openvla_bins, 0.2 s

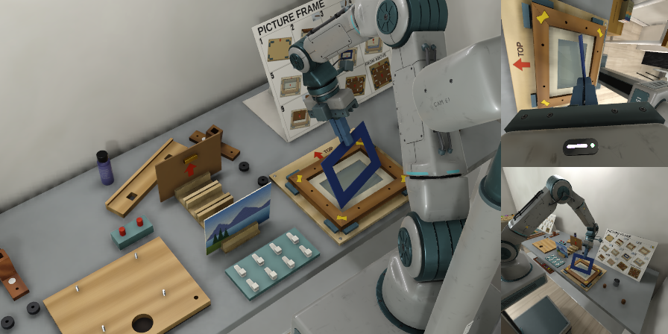R 218 -63 1541, 41 82 40, 66 3 -75, 1. Base. Camera 1224, 0 -68 -73

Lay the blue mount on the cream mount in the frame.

131 131 130 129 133 132 1 128 128 128
